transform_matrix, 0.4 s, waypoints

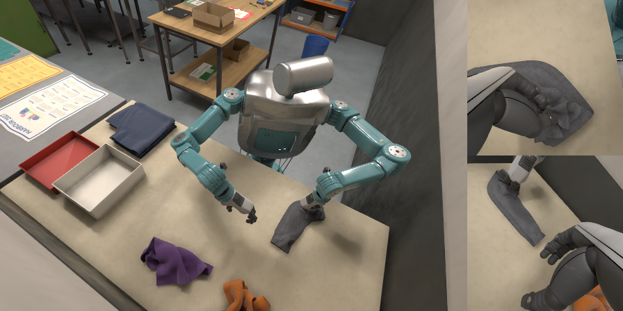R 601 -158 932, 0 0 -100, 32 95 0, 60, tips 15 9 125, 21 84 126, 4 84 125. L 497 170 844, -8 62 -78, -9 77 63, 0, tips 18 -45 122, 21 -59 126, 3 -50 122. Base. Camera 928 -207 1684, -62 0 -79, -9 99 7
right matrix: -0.947 0.320 -0.004 0.601 0.320 0.948 0.001 -0.158 0.004 0.000 -1.000 0.932; gripper: 0.060; thumb: 0.015 0.009 0.125; index: 0.021 0.084 0.126; middle: 0.004 0.084 0.125
left matrix: -0.993 -0.094 -0.078 0.497 -0.122 0.772 0.624 0.170 0.002 0.629 -0.778 0.844; gripper: 0.000; thumb: 0.018 -0.045 0.122; index: 0.021 -0.059 0.126; middle: 0.003 -0.050 0.122
base: 0.000 0.000 0.000

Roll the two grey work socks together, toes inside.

right matrix: -0.947 0.320 -0.005 0.601 0.320 0.947 0.002 -0.158 0.005 0.000 -1.000 0.931; thumb: 0.015 0.010 0.125; index: 0.021 0.083 0.126; middle: 0.004 0.083 0.125
left matrix: -0.992 -0.091 -0.084 0.499 -0.124 0.733 0.669 0.157 0.001 0.674 -0.738 0.836; thumb: 0.021 -0.077 0.103; index: 0.019 -0.030 0.112; middle: 0.005 -0.043 0.118
